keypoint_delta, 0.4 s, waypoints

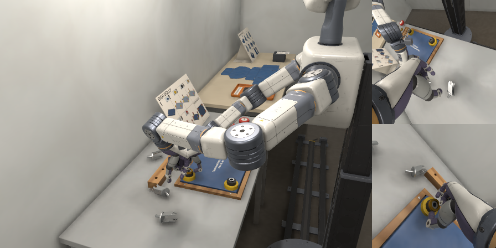R -20 798 1151, 0 100 0, -99 0 14, 28, tips 16 17 107, 16 77 108, 6 44 68, -10 42 59, -22 40 53. L -62 663 929, -19 97 -16, -71 -25 -66, 28, tips 15 -17 124, 15 -76 125, 6 -44 74, -10 -40 66, -21 -39 59. Base. Camera 847, -2 44 90, 100 4 0

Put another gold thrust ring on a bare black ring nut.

R502494504495500500504500500t500499500i500500500m500499506r500498505l501499506 L500500500t500500500i500501500m500500500r500500500l500500500
